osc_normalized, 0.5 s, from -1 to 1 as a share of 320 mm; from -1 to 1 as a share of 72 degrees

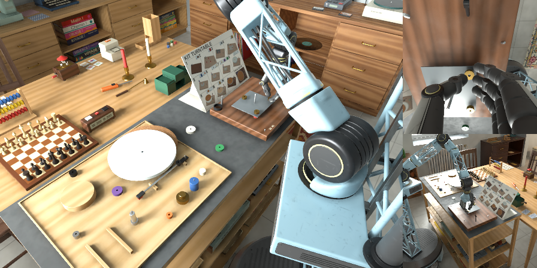R 280 -607 925, 3 2 -100, -91 41 -1, 10, tips 0 -17 176, 30 16 178, 0 16 178, -30 17 179. Base. Camera 223 590 1709, 25 -70 -67, -95 -32 -1

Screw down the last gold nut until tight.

[0.002, -0.004, 0.000, -0.016, -0.018, 0.679, 0.85, 0.000, -0.005, 0.000, 0.000, 0.000, 0.000, 0.000, 0.000, 0.000, 0.000, 0.000, 0.000, 0.000, 0.000, 0.000]
